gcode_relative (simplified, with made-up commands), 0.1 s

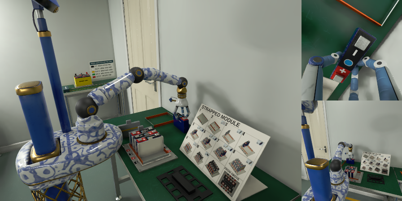R 681 53 88, -1 -1 -100, 100 -7 -1, 31, tips 0 -34 146, 9 16 140, -10 16 141. Base. Camera -28 -965 665, 40 85 -34, 90 -44 -6

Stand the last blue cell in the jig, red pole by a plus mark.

G91 G1 X0.0 Y0.0 Z0.0 A0.0 B0.0 C0.0 S15.8
M100 (index) -0.9 1.0 -0.1
M100 (middle) -0.2 0.7 1.2
